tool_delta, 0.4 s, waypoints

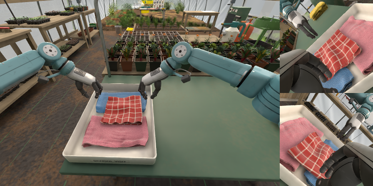R 41 354 398, -4 100 0, -100 -4 3, 13, tips 15 33 124, 21 61 126, 4 61 125. L -222 363 414, 2 100 3, -100 2 -6, 25, tips 15 -27 125, 22 -67 125, 4 -67 125. Base. Head 0 40. Camera 451, 0 64 77, 100 0 0

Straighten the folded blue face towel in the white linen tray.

R500500500500500500501t500501500i500500500m500500500 L498493497496501448514t500507500i500493500m500493500 B500500500
